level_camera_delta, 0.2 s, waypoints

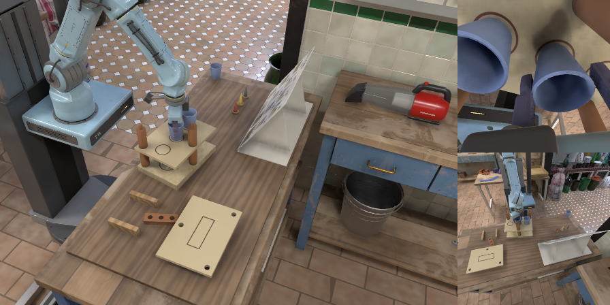R -142 877 1093, 0 100 1, 5 1 -100, 57. Base. Camera 1049, 3 68 73, 100 -4 0

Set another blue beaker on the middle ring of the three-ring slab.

R500500500500500500506 B500500500
